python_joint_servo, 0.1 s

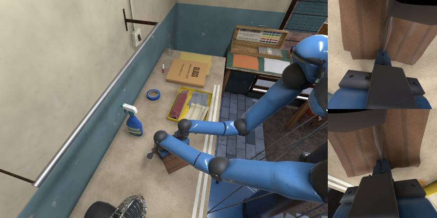R joints -15 12 88 2 -97 -31, 506 -91 856, 5 5 -100, 72 -69 0, 7. L joints -22 37 49 2 -87 -112, 593 -3 855, -3 -4 -100, -72 69 0, 4. Torso joints 742. Base. Camera 453 464 1845, 18 -64 -75, -97 -26 -1
right.servo_j([-0.269, 0.211, 1.536, 0.032, -1.688, -0.533])
right.gripper.move(0.007)
left.servo_j([-0.385, 0.644, 0.855, 0.043, -1.512, -1.950])
left.gripper.move(0.004)
torso.move(0.742)
base.move(0.000, 0.000, 0.000)

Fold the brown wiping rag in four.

right.servo_j([-0.264, 0.210, 1.550, 0.041, -1.701, -0.516])
left.servo_j([-0.388, 0.639, 0.879, 0.038, -1.531, -1.964])
left.gripper.move(0.001)
